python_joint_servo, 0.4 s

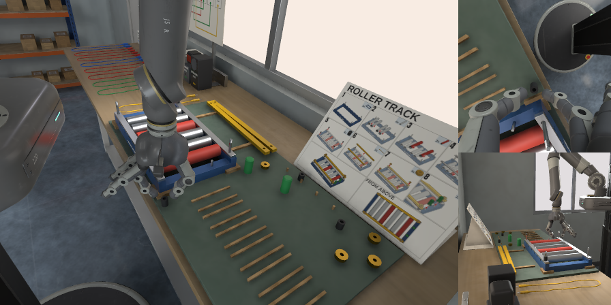R joints 14 43 35 143 -90 26 -79, 337 117 881, -4 1 -100, -98 18 4, 27, tips 0 -26 176, 30 125 157, 0 24 178, -30 125 157. Torso joints 870. Base. Camera 341 -391 1363, 24 78 -58, 97 -24 8
arm.servo_j([0.237, 0.745, 0.620, 2.488, -1.568, 0.455, -1.372])
arm.gripper.move(0.027)
arm.move_thumb(0.000, -0.026, 0.176)
arm.move_index(0.030, 0.125, 0.157)
arm.move_middle(0.000, 0.024, 0.178)
arm.move_ring(-0.030, 0.125, 0.157)
torso.move(0.870)
base.move(0.000, 0.000, 0.000)

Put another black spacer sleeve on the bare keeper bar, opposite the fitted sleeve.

arm.servo_j([0.189, 0.801, 0.562, 2.473, -1.713, 0.439, -1.231])
arm.move_thumb(0.000, -0.026, 0.175)
arm.move_index(0.030, 0.124, 0.156)
arm.move_ring(-0.030, 0.124, 0.157)
base.move(0.000, 0.000, 0.001)
